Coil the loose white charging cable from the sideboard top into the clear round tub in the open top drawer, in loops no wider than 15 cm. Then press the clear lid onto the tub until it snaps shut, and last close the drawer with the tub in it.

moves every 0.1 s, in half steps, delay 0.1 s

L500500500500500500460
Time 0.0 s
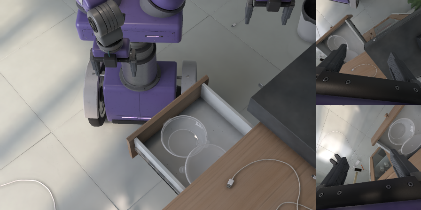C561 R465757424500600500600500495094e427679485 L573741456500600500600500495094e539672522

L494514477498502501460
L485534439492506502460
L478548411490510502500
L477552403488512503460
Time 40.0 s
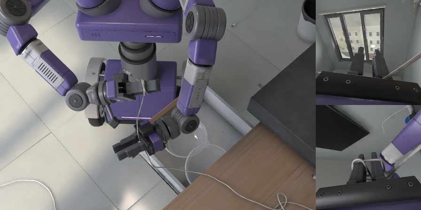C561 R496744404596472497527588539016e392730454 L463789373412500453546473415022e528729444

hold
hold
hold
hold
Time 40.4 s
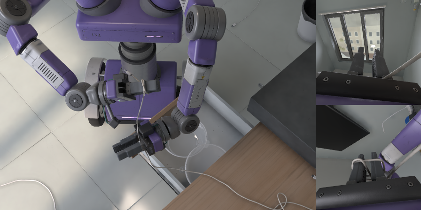C561 R496744404596472497527588539016e392730454 L463789373412500453546473415022e528729444

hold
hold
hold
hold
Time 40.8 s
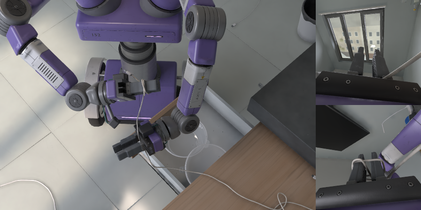C561 R496744404596472497527588539016e392730455 L463789373412500453546473415022e528729444

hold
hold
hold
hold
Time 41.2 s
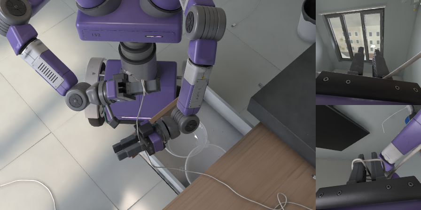C561 R496744404596472497527588539016e392730455 L463789373412500453546473415022e528729444

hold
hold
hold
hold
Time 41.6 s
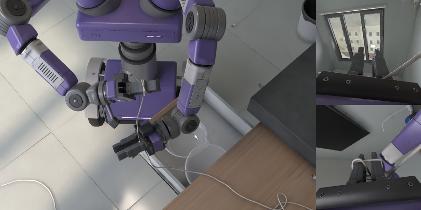C561 R496744404596472497527588539016e392730455 L463789373412500453546473415022e528729444

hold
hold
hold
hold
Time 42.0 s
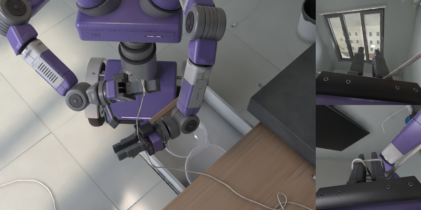C561 R496744404596472497527588539016e392730454 L463789373412500453546473415022e528729444

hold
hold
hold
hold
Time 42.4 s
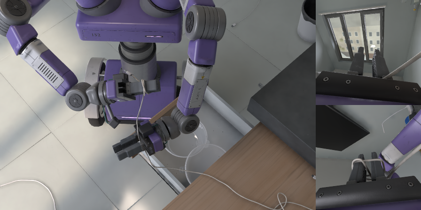C561 R496744404596472497527588539016e392730454 L463789373412500453546473415022e528729444

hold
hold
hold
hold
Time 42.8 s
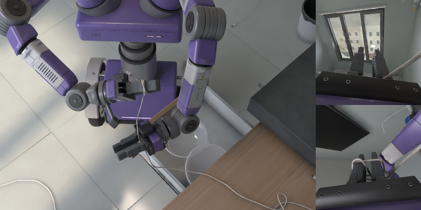C561 R496744404596472497527588539016e392730455 L463789373412500453546473415022e528729444

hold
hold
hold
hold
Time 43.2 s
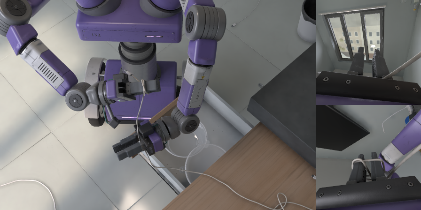C561 R496744404596472497527588539016e392730454 L463789373412500453546473415022e528729444

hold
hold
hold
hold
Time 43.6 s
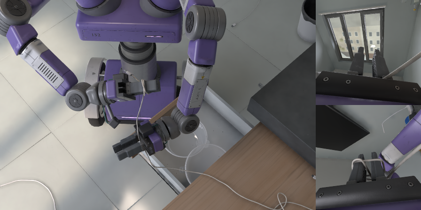C561 R496744404596472497527588539016e392730455 L463789373412500453546473415022e528729444

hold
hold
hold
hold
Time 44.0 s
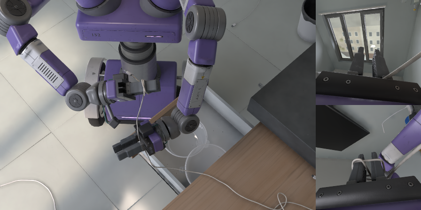C561 R496744404596472497527588539016e392730454 L463789373412500453546473415022e528729444

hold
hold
R500498500500500500536
hold
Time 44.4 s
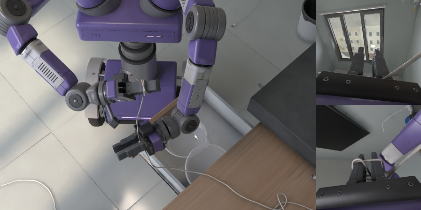C561 R496744404596472497527588539016e392730454 L463789373412500453546473415022e528729444

hold
hold
hold
hold
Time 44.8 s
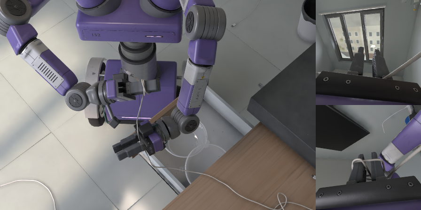C561 R496744404596472497527588539016e392730455 L463789373412500453546473415022e528729444

hold
hold
hold
hold
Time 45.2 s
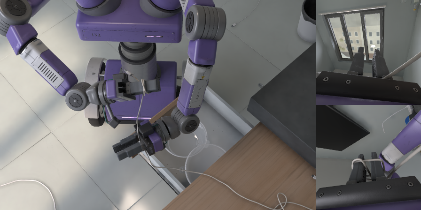C561 R496744404596472497527588539016e392730455 L463789373412500453546473415022e528729444

hold
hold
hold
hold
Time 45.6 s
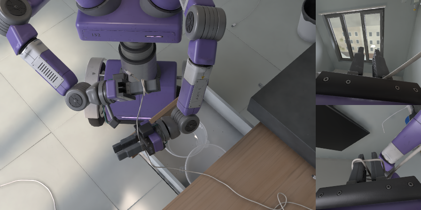C561 R496744404596472497527588539016e392730455 L463789373412500453546473415022e528729444

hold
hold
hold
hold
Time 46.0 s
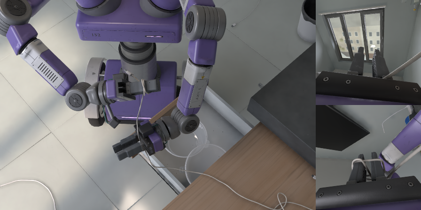C561 R496744404596472497527588539016e392730455 L463789373412500453546473415022e528729444

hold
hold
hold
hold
